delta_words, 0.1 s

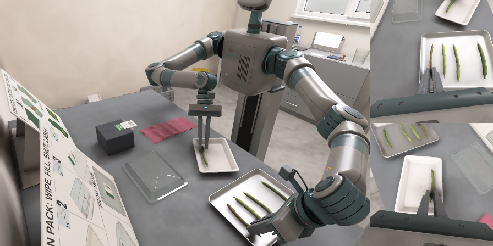R 98 543 741, 0 86 -51, -100 0 0, 14. L 210 546 382, -34 87 37, 73 0 69, 9. Base. Camera 567, 2 51 86, 100 -4 0

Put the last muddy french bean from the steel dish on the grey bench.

R left 2 up 14 away 3 tipaway 0 L left 1 up 16 away 3 tipaway 0 close 1 B500500500
